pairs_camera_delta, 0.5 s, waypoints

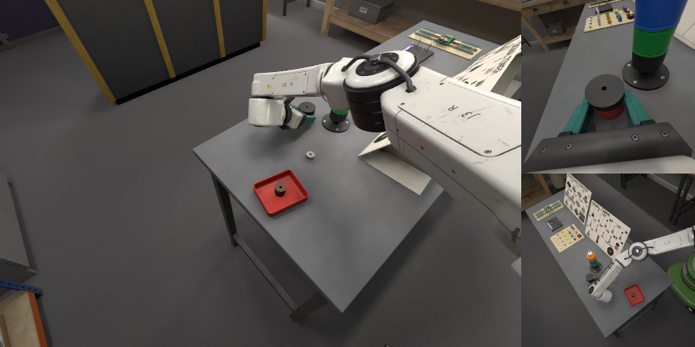R 151 -201 795, 65 -17 74, 66 61 -44, 55. Base. Head -36 54. Camera 546, 0 -59 -81

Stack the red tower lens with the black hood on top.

position x=+34 y=-95 z=-155 rotation rx=+0.2 ry=+1.6 rz=+2.4 grip=-8 | base forward=+0 left=+0 turn_left=+0.0 | head pan=+0.1 tilt=+0.0
